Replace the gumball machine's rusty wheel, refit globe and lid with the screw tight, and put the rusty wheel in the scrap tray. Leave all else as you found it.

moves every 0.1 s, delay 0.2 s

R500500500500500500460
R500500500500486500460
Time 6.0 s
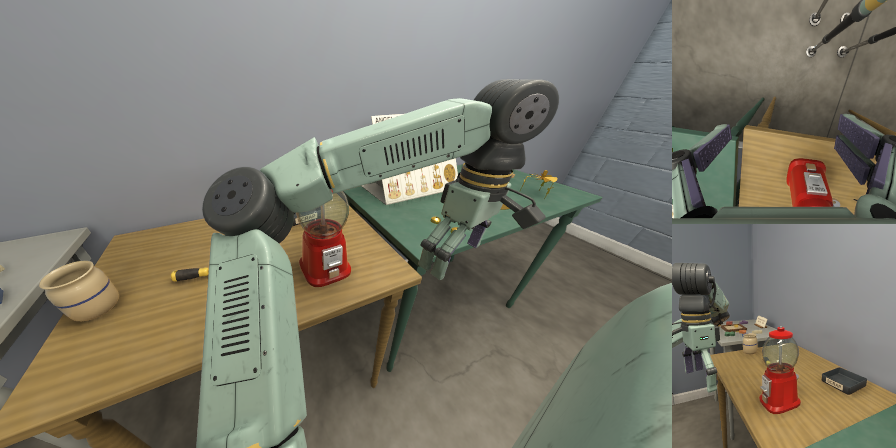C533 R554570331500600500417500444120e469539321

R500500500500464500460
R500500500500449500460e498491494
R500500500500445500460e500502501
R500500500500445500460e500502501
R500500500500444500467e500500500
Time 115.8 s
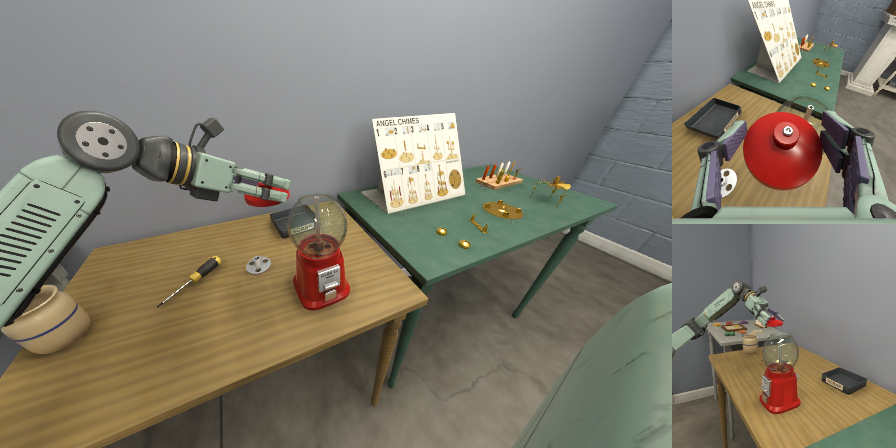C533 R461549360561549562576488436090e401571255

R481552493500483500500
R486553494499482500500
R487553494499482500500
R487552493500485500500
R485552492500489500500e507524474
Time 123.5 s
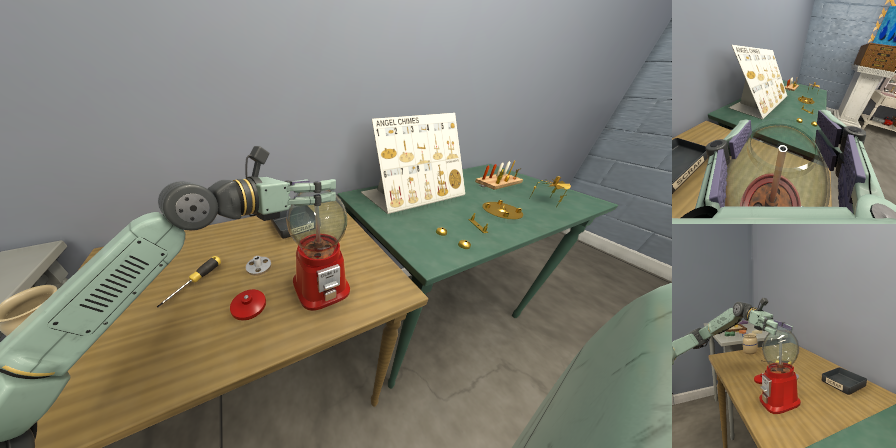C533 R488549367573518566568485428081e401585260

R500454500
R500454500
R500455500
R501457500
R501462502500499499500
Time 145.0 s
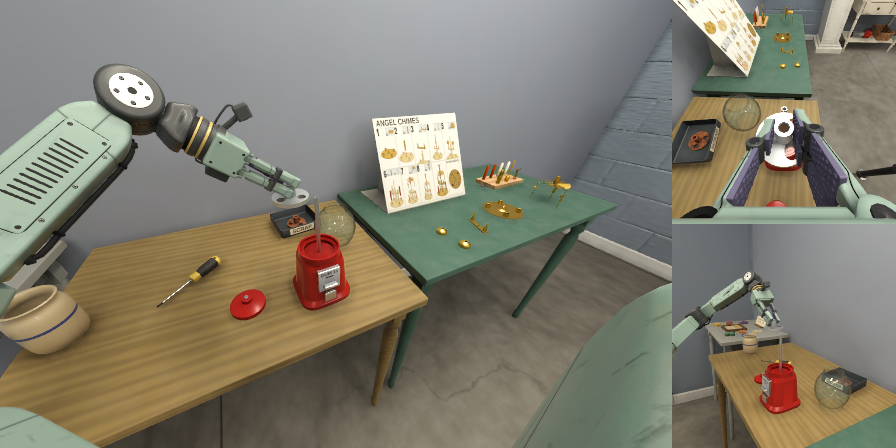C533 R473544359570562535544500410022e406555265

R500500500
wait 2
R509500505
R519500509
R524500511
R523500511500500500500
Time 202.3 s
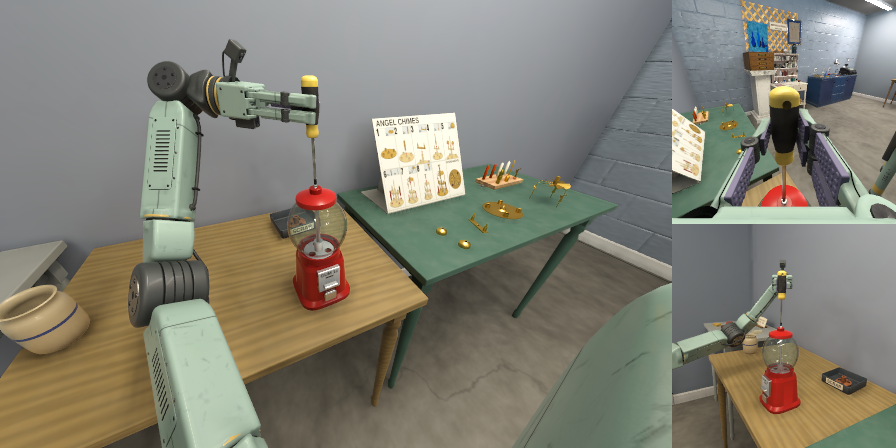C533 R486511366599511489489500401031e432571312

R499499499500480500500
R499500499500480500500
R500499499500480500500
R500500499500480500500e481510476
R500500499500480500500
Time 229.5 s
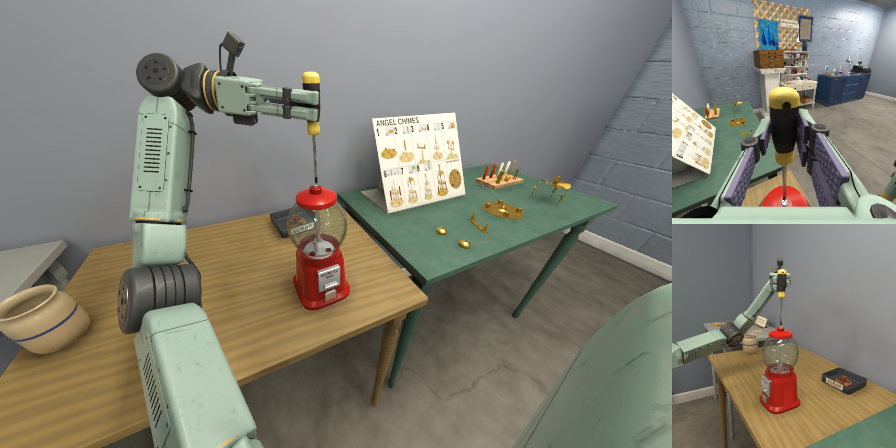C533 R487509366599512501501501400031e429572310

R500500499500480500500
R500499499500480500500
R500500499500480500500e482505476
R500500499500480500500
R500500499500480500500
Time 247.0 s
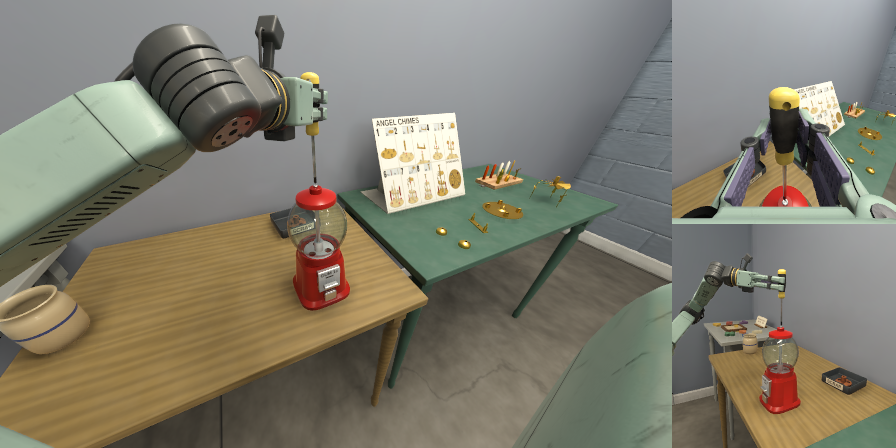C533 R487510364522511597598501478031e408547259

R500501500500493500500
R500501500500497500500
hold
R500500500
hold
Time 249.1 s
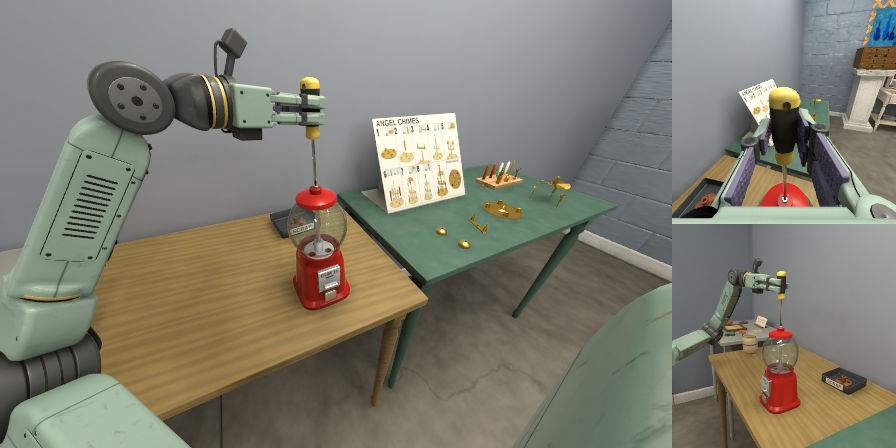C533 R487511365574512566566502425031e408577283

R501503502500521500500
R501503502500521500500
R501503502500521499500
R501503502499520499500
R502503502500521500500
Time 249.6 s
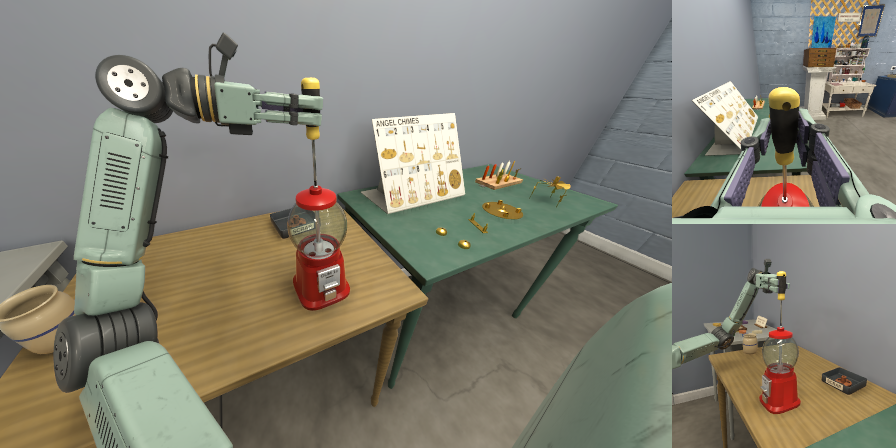C533 R486511365593512534534502406031e417580297

R502503501500521500500
R502503501499520499500
R501502501499518499500
R501499501499509499500
R501496500499497499500
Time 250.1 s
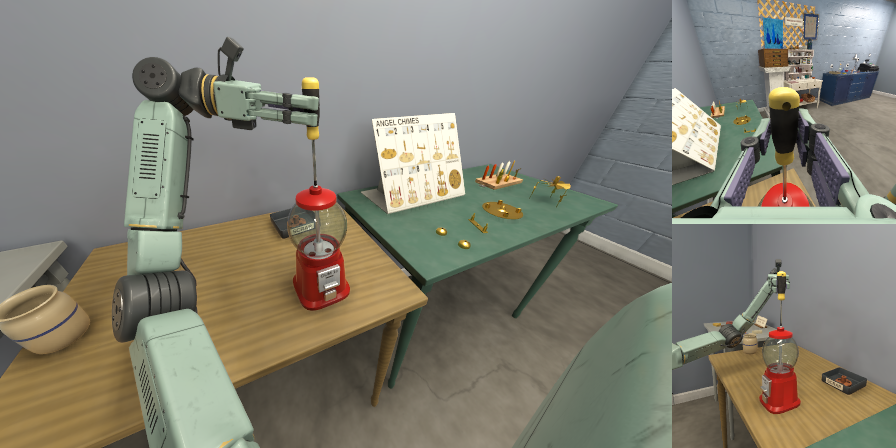C533 R486511366599513498498502400031e429574310

R501494499500487499500
R501496499500482499500
R499499499500480500500
R499500499500480500500
R499499499500480500500
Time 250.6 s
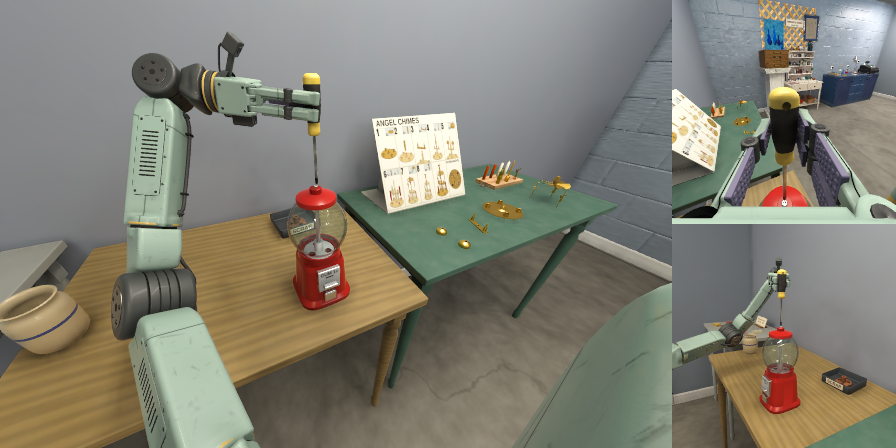C533 R487510366599512505505501400031e426574308

R500499499500480500500
R499500499500480500500e482505476
R499501499500480500500
R500500499500480500500
R500500499500480500500
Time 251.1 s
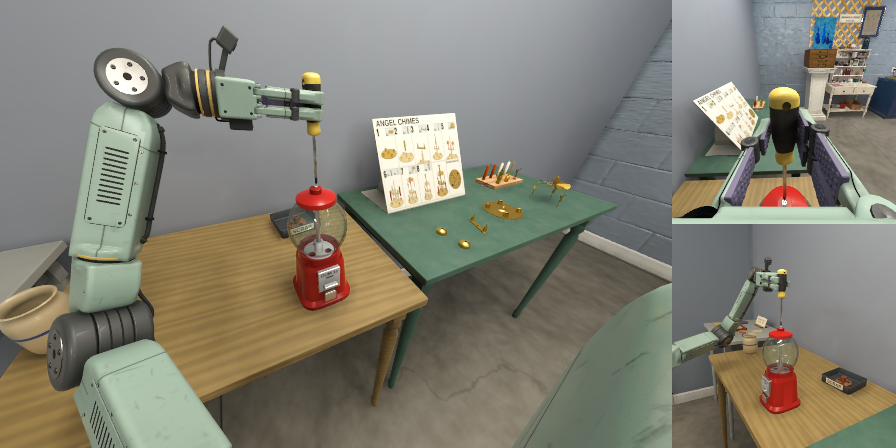C533 R487510365590512541541501409031e415579294

R500500499500481500500
R500500499500480500500
R501500499500480500500
R501500499500480500500
R500500499500480500500
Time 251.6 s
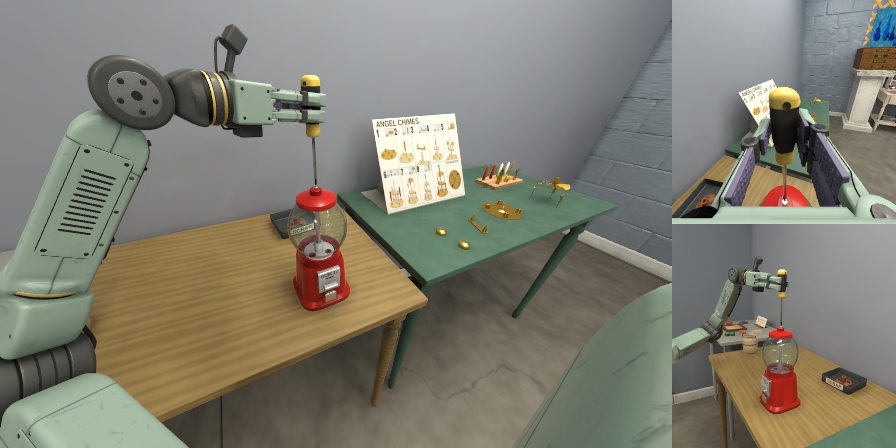C533 R487510365569512571571501430031e407573279

R500500499500480500500
R501500499500480500500e505464477
R501500499500480500500
R501499499500480500500
R501499499500480500500e513468499
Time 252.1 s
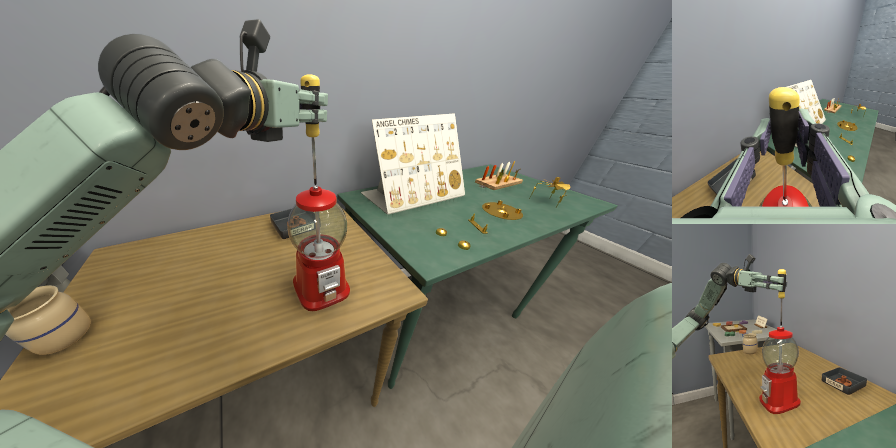C533 R487510365539512591592502461031e406555263

R501501499500483499500e511482512
R501502500500487499500e508491517
R500501500500493500500
hold
hold
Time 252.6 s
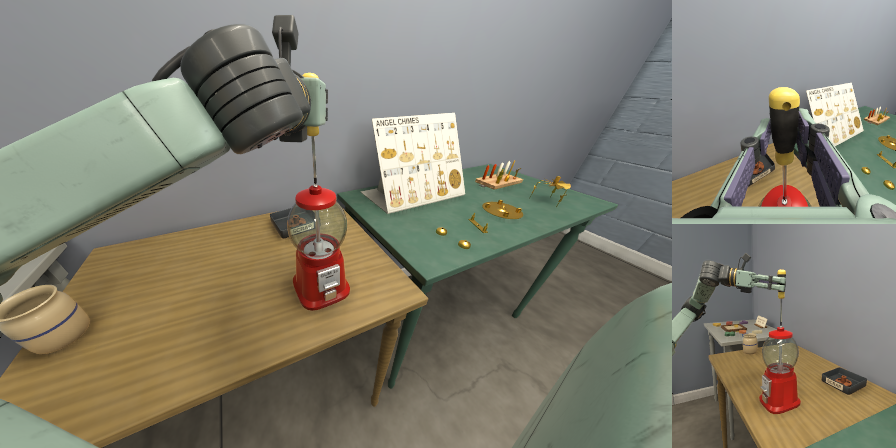C533 R488510364508512599600501492031e411542264

hold
hold
hold
R500504500
R500507500500501500500
R499506501500508500500
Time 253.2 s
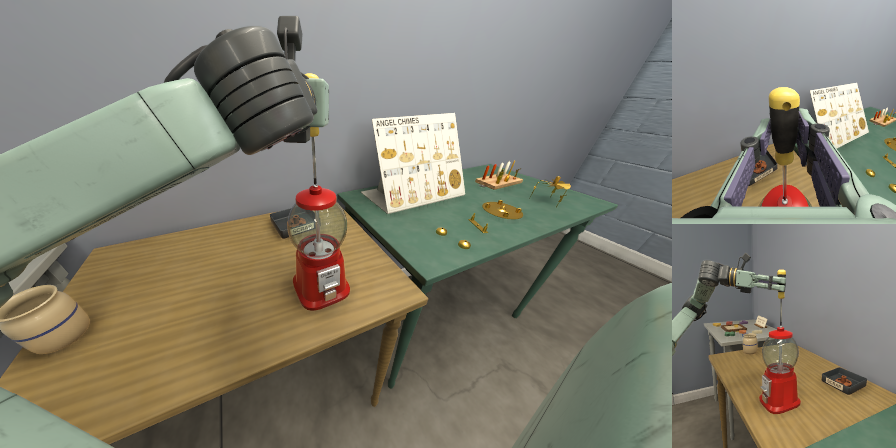C533 R488510364506512599600502494031e412541264

R499503501499516500500
R498503502499520500500
R499503501500521500500
R499503501500520500500
R499503502500520500500e496537517
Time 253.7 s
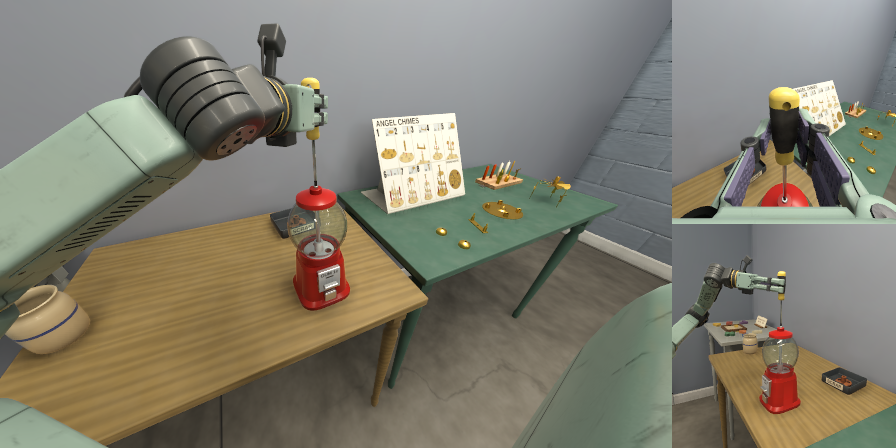C533 R487512364528512595596501471031e407552265

R499503502499521500500
R500503502500522500500
R500503502500521500500
R500503502500520500500
R500503502500521500500
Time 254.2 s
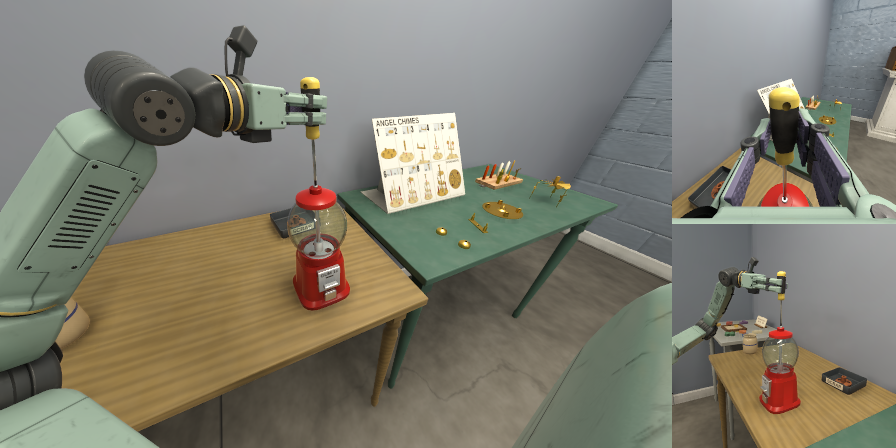C533 R487511365561512578579502438031e406570274

R500503502500521500500
R500503502500521499500
R500503502500521499500
R501503502500521500500
R501503502500521500500
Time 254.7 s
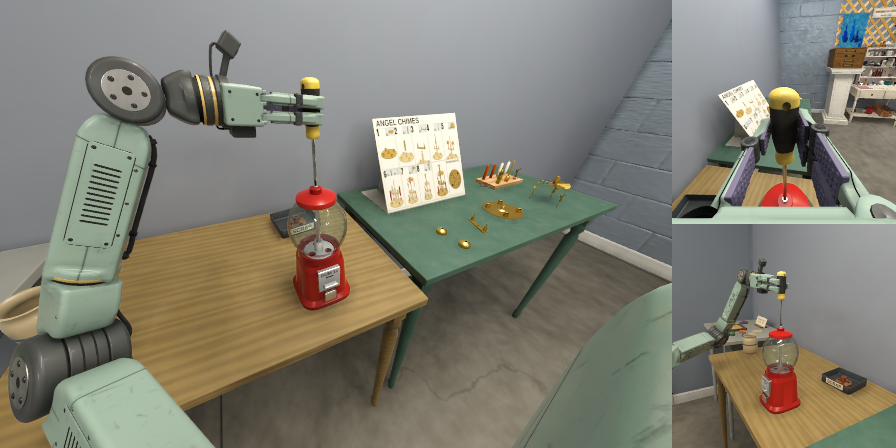C533 R486511365585512551551502414031e411580289

R501503502500521500500
R501503502499521499500
R502503502500520500500
R502503501500521500500
R502503501499521499500
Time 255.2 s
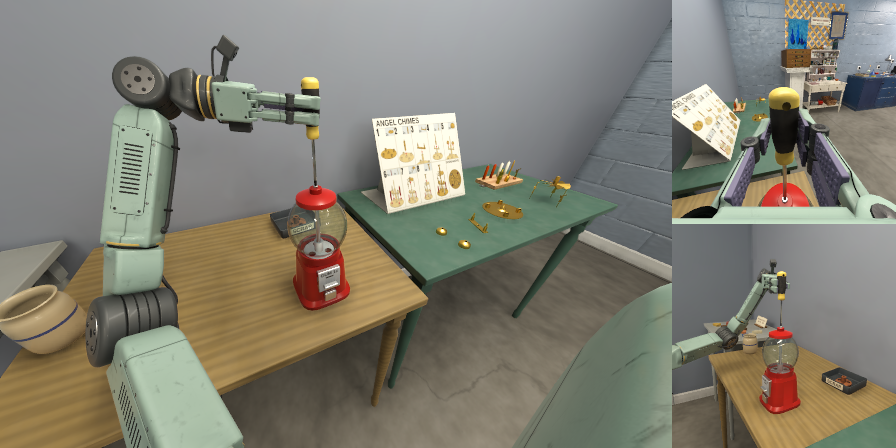C533 R486511366598512516516502401031e421578303

R501502501499519499500
R501499501499509499500
R501496500499497499500
R501494499500487499500
R501495499500482499500
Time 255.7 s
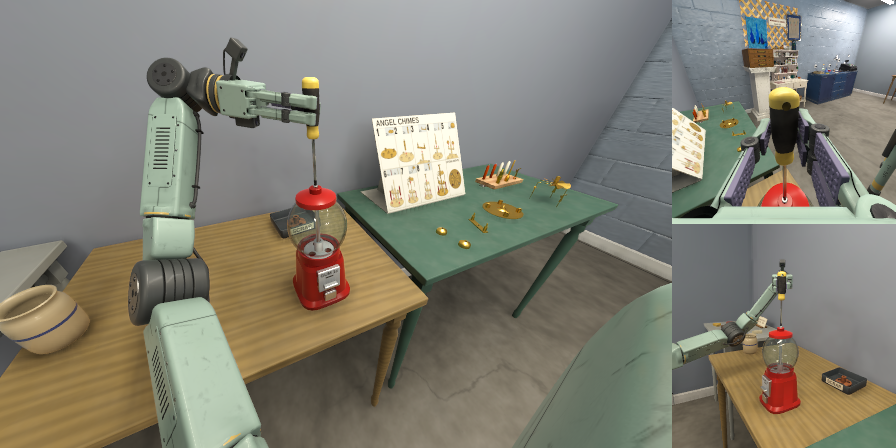C533 R486511366599513490490501401031e432571312

R499499500500480500500
R499500499500480500500
R499500499500480500500
R499500499500480500500e480509475
R499500499500480500500
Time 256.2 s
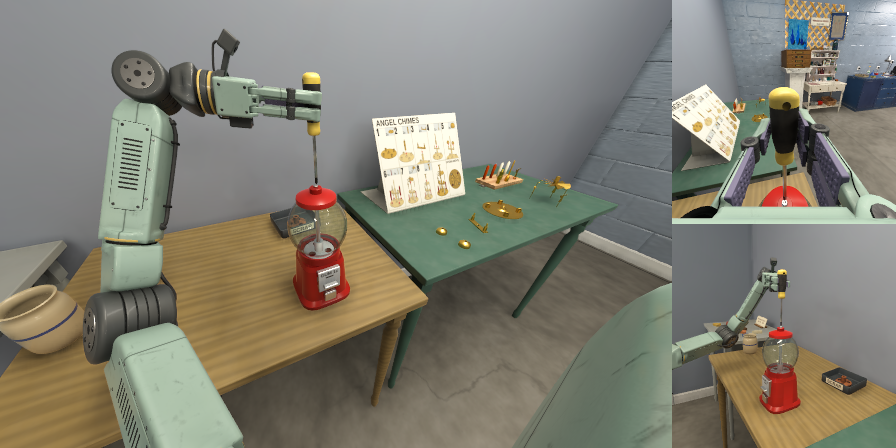C533 R487510366597512523523501403031e422577302

R500500499500480500500
R500500499500480500500
R500500499500480500500
R500500499500480500500
R500500499500480500500e488483471
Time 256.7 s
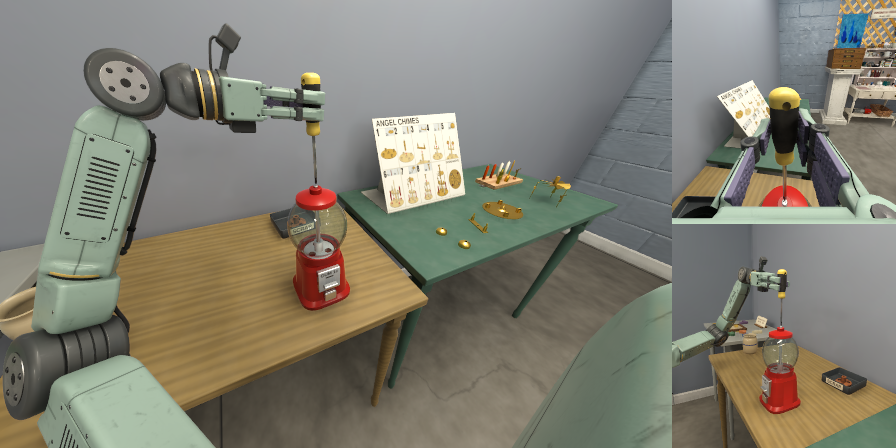C533 R487510365581512557557501418031e412578288

R500500499500479500500
R501500499500480500500
R501499498500480500500
R501500499500480500500
R501500499500480500500
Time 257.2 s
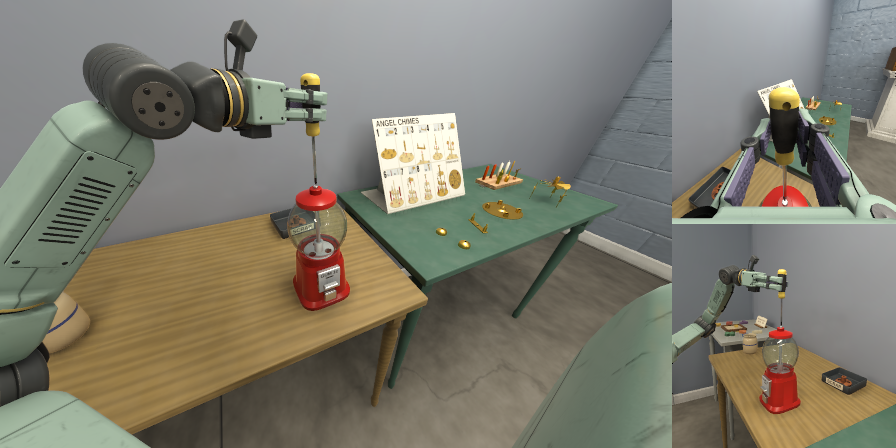C533 R487510365555512583583501444031e405567272

R500500499500480500500
R500500499500480500500e511464488
R501500499500480500500e513471501
R501500500500483499500e512481513
R501501500500487499500e509490517
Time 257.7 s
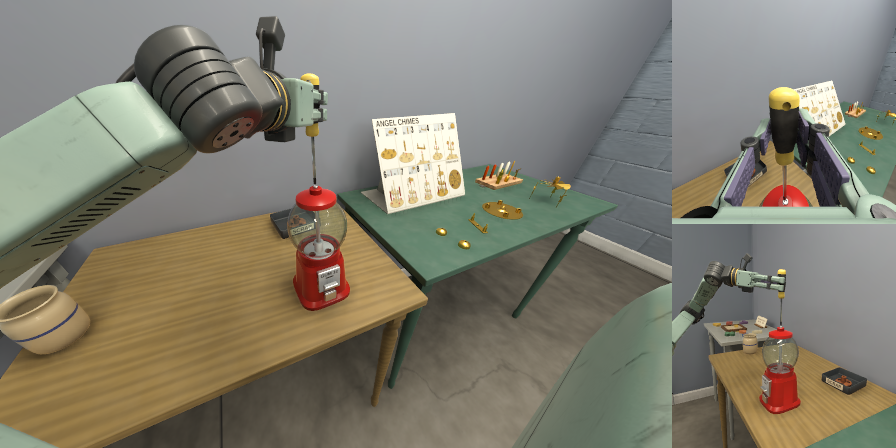C533 R487510364521512597598502478031e408548260

R500501499500493500500
hold
hold
hold
hold
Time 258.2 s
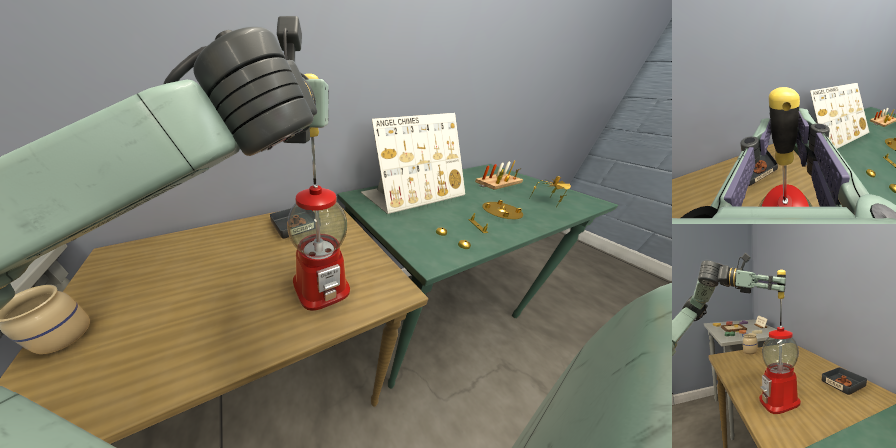C533 R488510364506512599600502494031e412542265

hold
R500503501
R501507501500501500500
R500507501500507500500
R499505501500514500500
R498506502499519500500
R499506502499520500500
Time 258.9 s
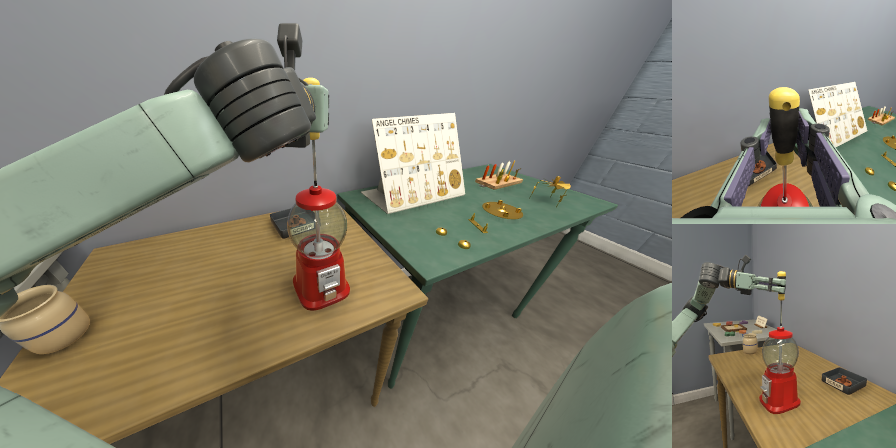C533 R488512364510511599599502490031e410545265

R499506502499519500500
R500506502499519500500
R500505503499520501500
R500505503499520500500
R500505503499520500500
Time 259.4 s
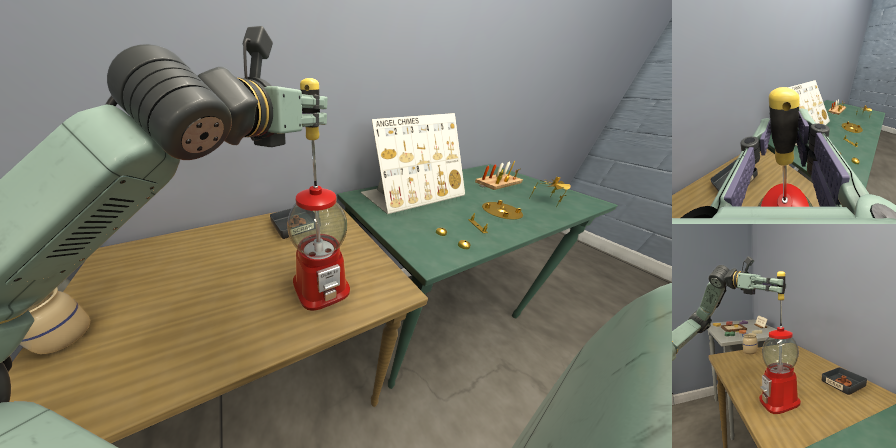C533 R487512364542511590591502458031e405562268

R500505502499520500500
R500505502500517500500
R501505502500513500500
R501505502500511500500
R501505502500511500500
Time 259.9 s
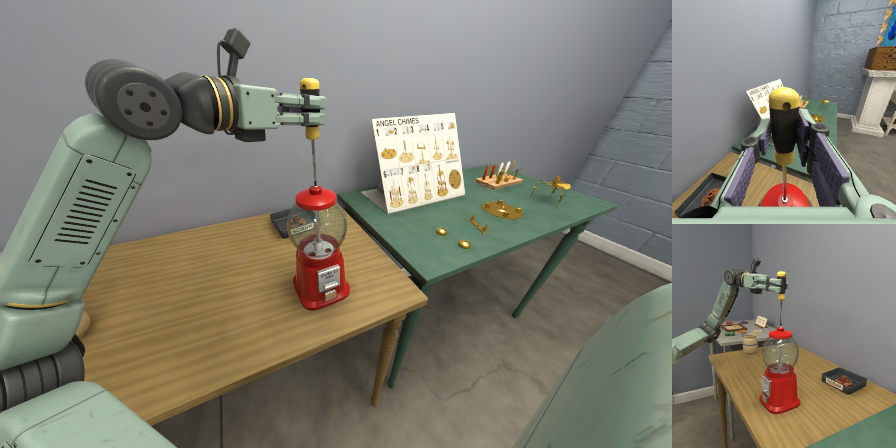C533 R487512365569512572572502431031e407575279

R501505502499511500500
R501505502499511500500
R502505502500512501500
R501505502500511500500
R501505502500507500500
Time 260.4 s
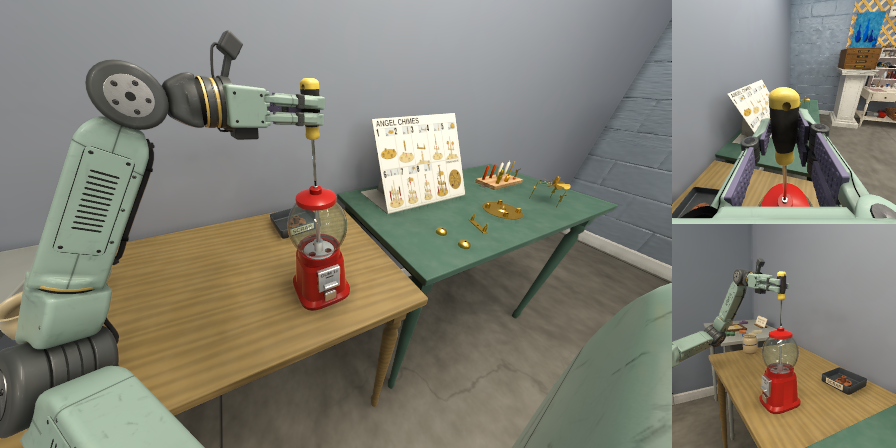C533 R486512365580512559560501420031e410579286

R501505501500504500500
hold
hold
R501502501500501500500
R500498500500500500500
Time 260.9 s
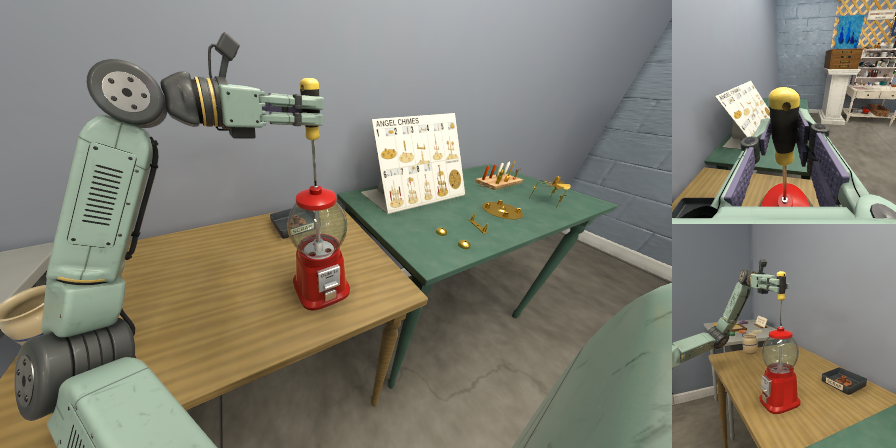C533 R486512365584511552552502415031e412581289

R499491500499499499500
R497485500498498499500
R491487500494494498500
R483494502490489496500
R476503503487487495500
R472509503487487495500
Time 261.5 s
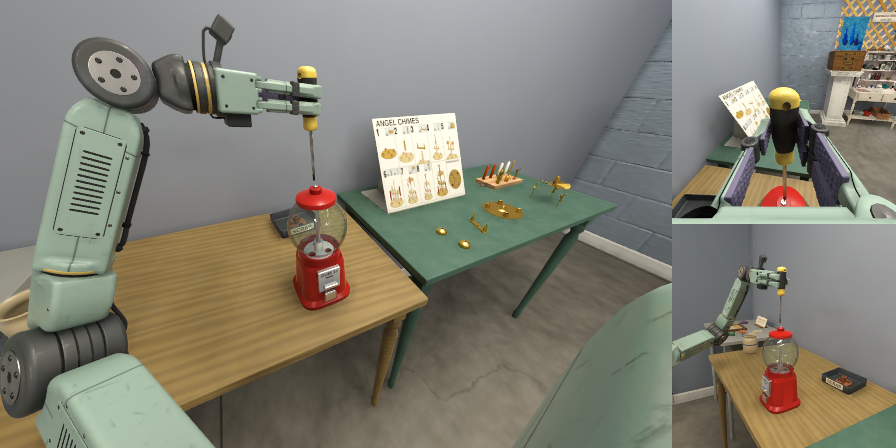C533 R485507365582513555556497417031e411575288

R470514503487487496500
R469517504486486496500
R469519503486486496500e492497477
R470520503487487496500
R470522503486486495500
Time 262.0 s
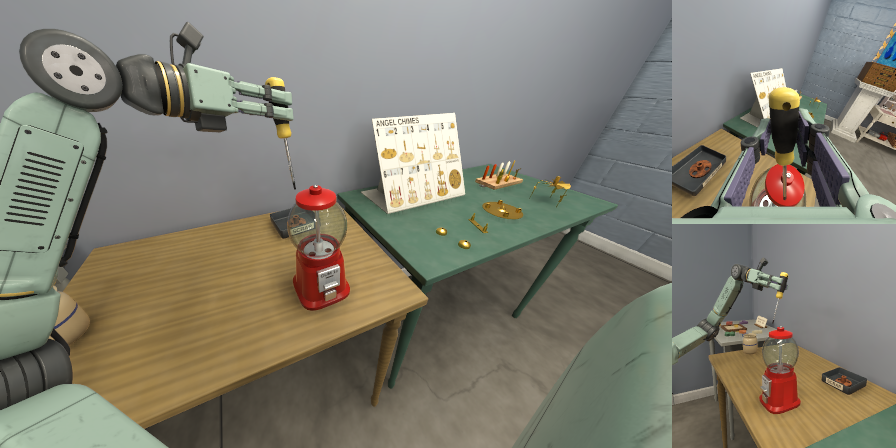C533 R470512367568521570573473437031e406571274

R470523503486486495500
R472525502487486496500
R474525502487487496500
R476525501487487496500
R477525501487486495500
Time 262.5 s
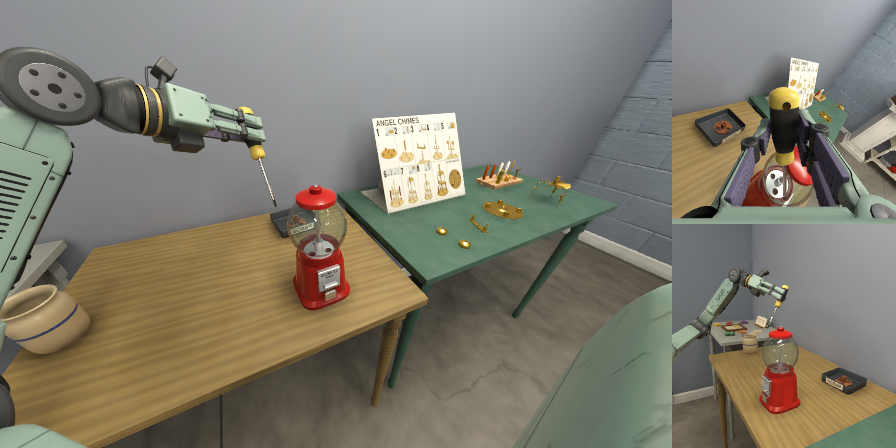C533 R454524368552534578582454465031e402570263

R478526500487486495500
R479527500487486495500
R479528500487486495500
R479528499487486496500
R479529498487486495500
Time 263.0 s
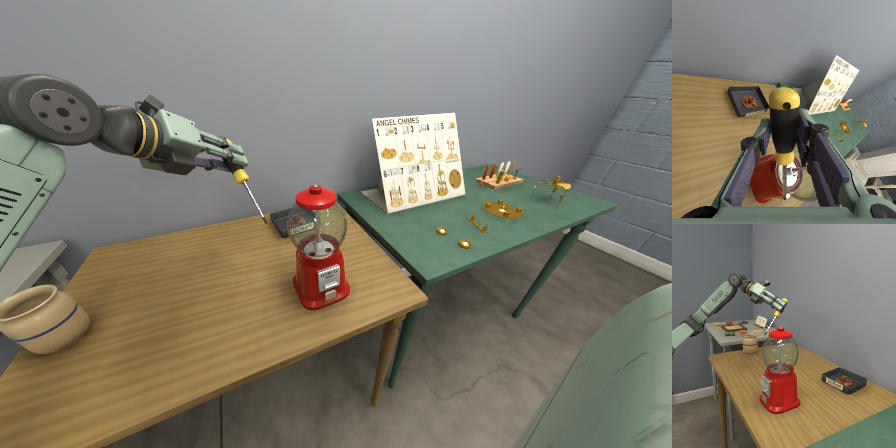C533 R442538368536549580582442499031e402566253

R480529498488486495500
R480530498488486495500
R479531497488486495500
R478531496488487495500
R476532495487486496500e500498498
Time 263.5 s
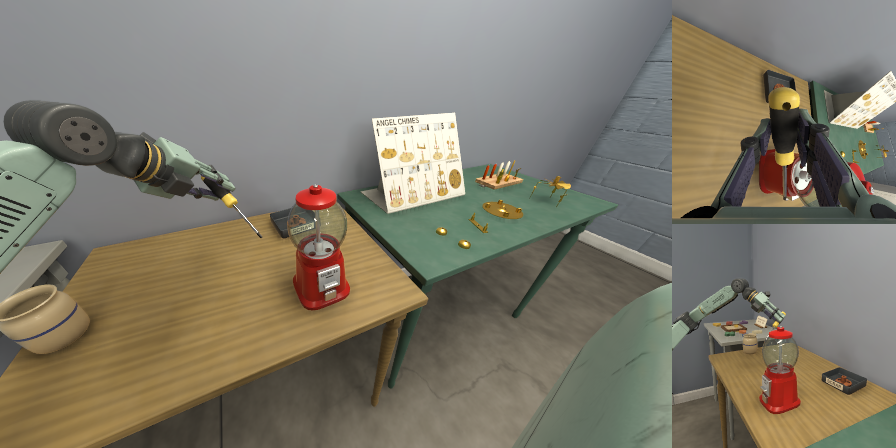C533 R431553368521564574572438533031e402562248

R476532494487486496500e500498499
R476533494487485495500e501496499
R475533494488485495500e501496499
R474532494488486496500
R474532493488486496500
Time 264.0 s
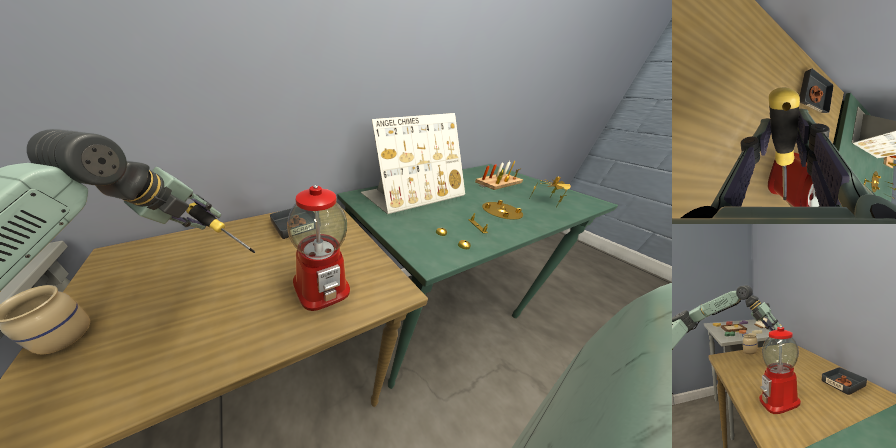C533 R419571365510578562554444563031e402561246

R476532493488486496500
R476531492488485496500
R476531492487485496500
R477530493488486496500
R478530493488486496500
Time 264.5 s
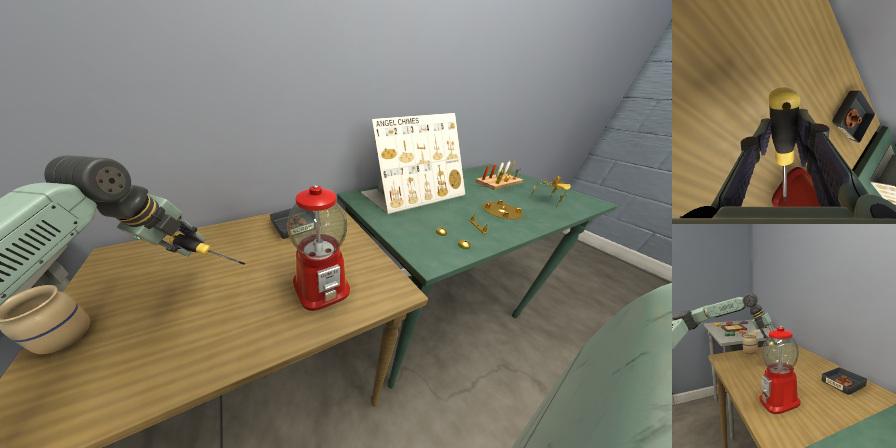C533 R405588361503589545529457585031e402560247

R479529493488486496500
R479529493488485496500
R480530493488485496500
R481530494488486496500
R483530494488486496500
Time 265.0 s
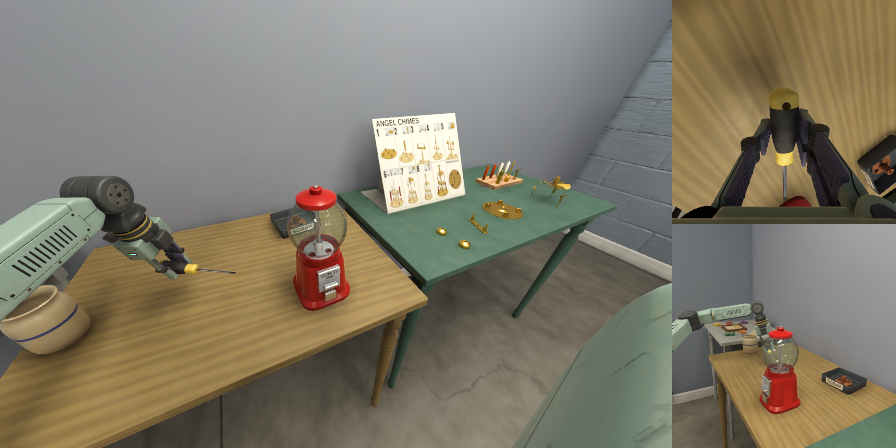C533 R393604357501597524502476597031e403561254

R486529495488486496500
R491526497491489497500
R496520498494493498500
R498515499
R499512500
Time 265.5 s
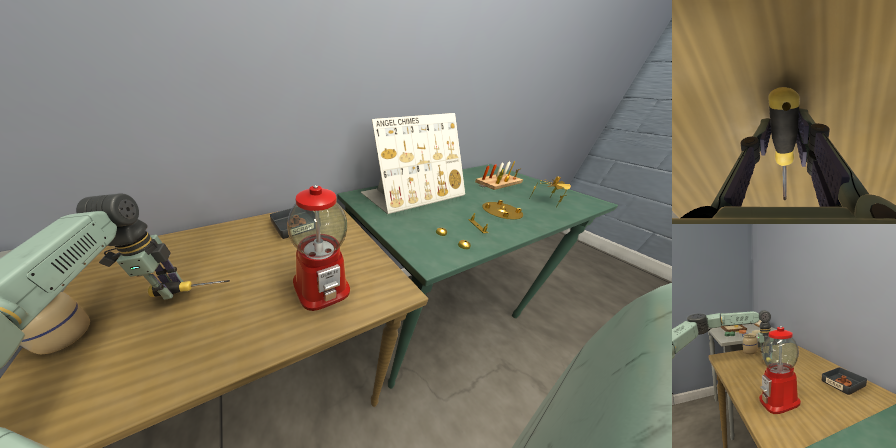C533 R385620354506600504477497597031e404565264

hold
R501502500500500500500
hold
hold
R500500500500500500529
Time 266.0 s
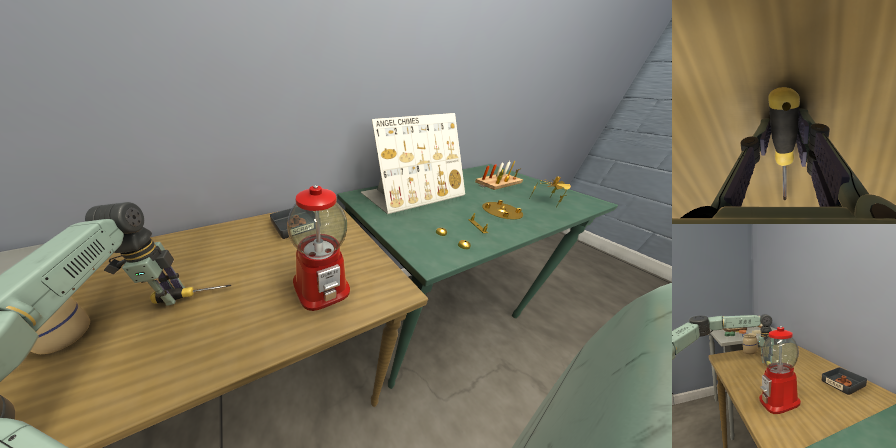C533 R385625354506600502474500596031e404567266

R500499500
hold
R500494500
R500475500
R500454500
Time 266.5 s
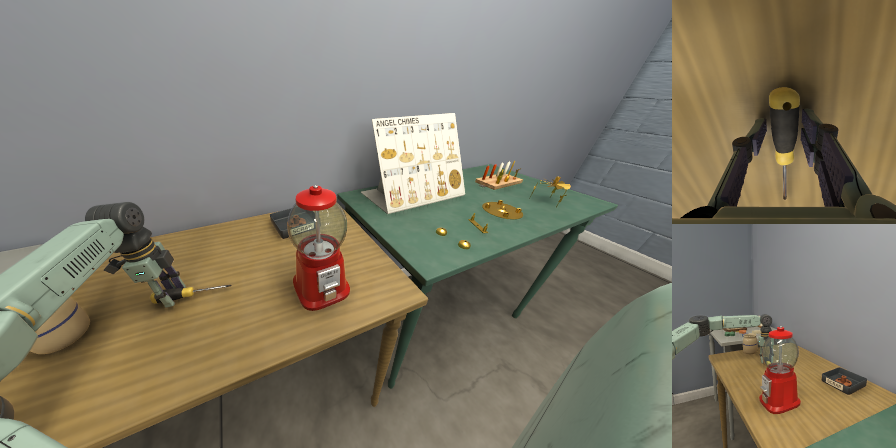C533 R385624354506600502474500596049e404567266

R500444500
R500446500
R500467500
R500489500
hold
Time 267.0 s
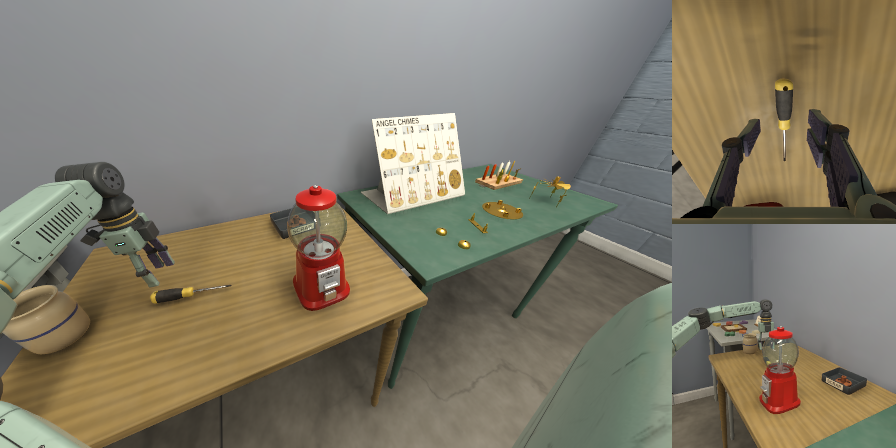C533 R385600354506600502474500596060e407556268

R500501500
hold
hold
hold
hold
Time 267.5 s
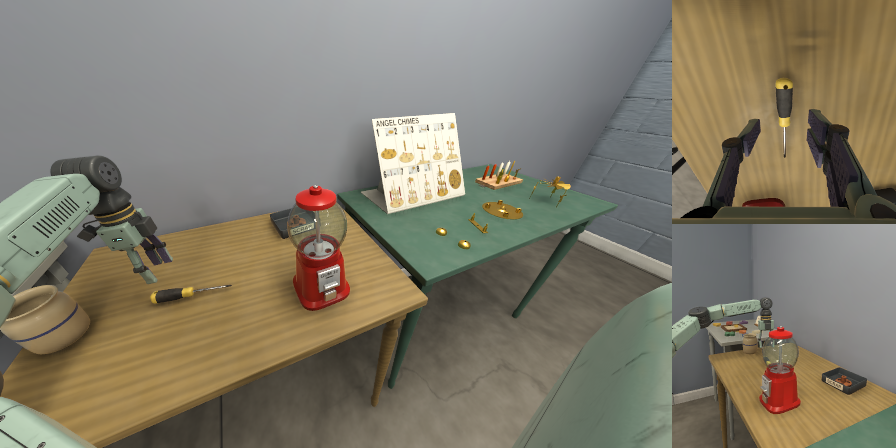C533 R385600354506600502474500596060e407555268

hold
hold
hold
hold
hold
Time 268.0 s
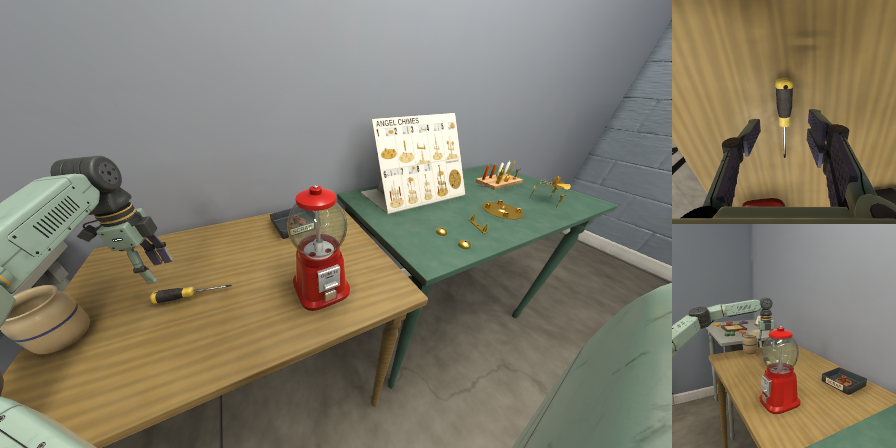C533 R385600354506600502474500596060e407555268

done
